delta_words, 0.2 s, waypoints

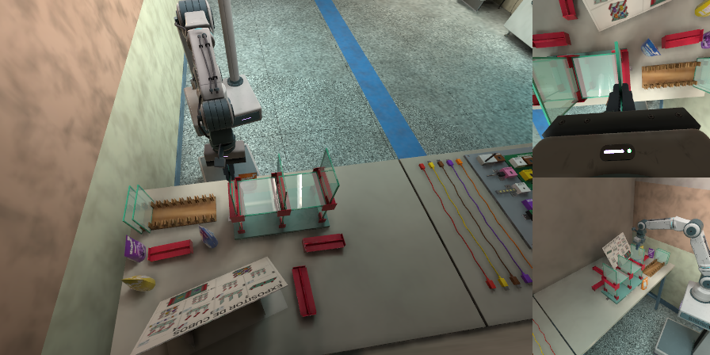R -119 635 400, 2 99 -17, -99 0 -13, 4. Base. Camera 1825, -1 85 53, 100 1 0

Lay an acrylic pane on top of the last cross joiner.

R down 6 away 2 tipaway 0 close 4 B500500500
